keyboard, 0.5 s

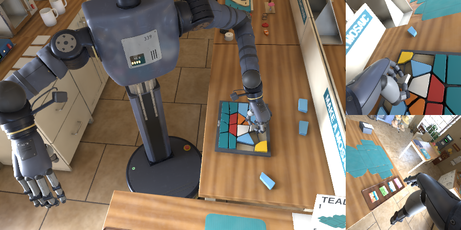R -336 572 300, 0 100 0, 37 0 -93, 96, tips 15 -12 123, 21 106 124, 4 106 125, -13 107 122, -28 104 102. L 257 947 694, -15 99 3, -55 -11 83, 9, tips 17 -29 107, 18 -62 108, 7 -45 63, -10 -42 56, -22 -42 51. Base. Camera 978, -7 76 64, 100 9 0

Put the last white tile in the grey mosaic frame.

L> d2 f2 w7 k1 e3 j1 x9
